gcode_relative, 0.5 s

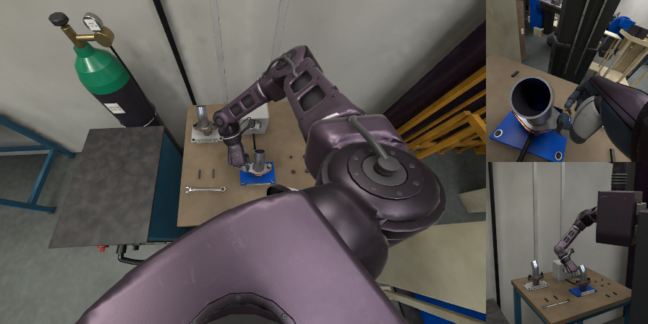R 318 -192 104, -23 -33 -92, -82 57 0, 4, tips 14 26 90, 15 48 92, 5 37 57, -8 34 51, -18 34 46. Base. Head -32 66. Camera 102 -34 735, 34 -22 -91, -53 -85 0

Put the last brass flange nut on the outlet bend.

G91 G1 X-1.4 Y-0.9 Z-5.6 A-0.6 B-0.1 C0.0 S1.2
